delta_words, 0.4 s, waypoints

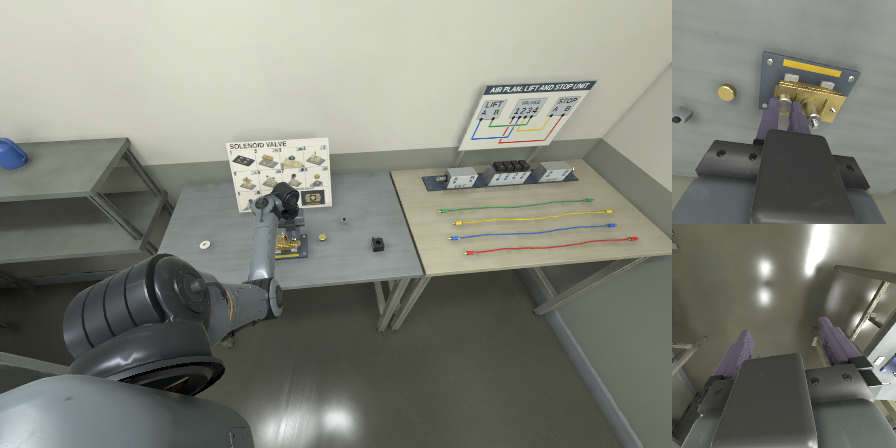R 341 636 -423, 0 100 0, 41 0 -91, 94. L -161 791 574, 0 100 -1, -99 0 -11, 19. Base. Head 66 52. Camera 879, 0 78 62, 100 0 0

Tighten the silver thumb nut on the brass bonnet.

R right 0 L right 0 ccw 53
